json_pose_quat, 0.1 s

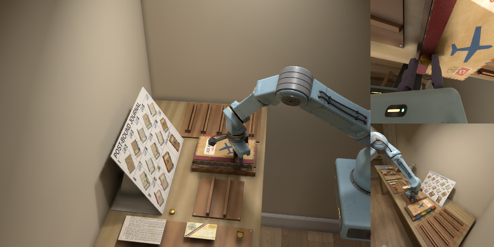R 553 -75 65, 0 0 -100, 51 -86 0, 31. Base. Camera 455 1249 1240, 17 -78 -61, -98 -17 -5
{"arm": {"position": [0.553, -0.075, 0.065], "rotation": [0.001, -0.965, -0.263, 0.002], "gripper": 0.031}, "base": [0.000, 0.000, 0.000]}

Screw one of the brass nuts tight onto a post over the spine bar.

{"arm": {"position": [0.558, -0.071, 0.065], "rotation": [0.003, -0.868, -0.496, -0.001]}}
